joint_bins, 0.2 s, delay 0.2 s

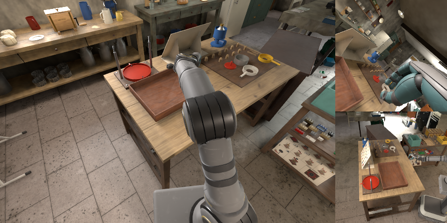R joints -29 27 -30 87 -61 30 87, 654 -49 325, 39 -28 -88, 72 -50 48, 15, tips 13 25 105, 18 54 105, 4 53 105. Torso joints 571. Base. Head -6 49. Camera 16 151 741, 66 -7 -75, -10 -99 0

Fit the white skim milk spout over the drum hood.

128 128 128 128 128 128 128 49 128 128 128 128 128 128 128 128 128 128 136 79 148 128 128
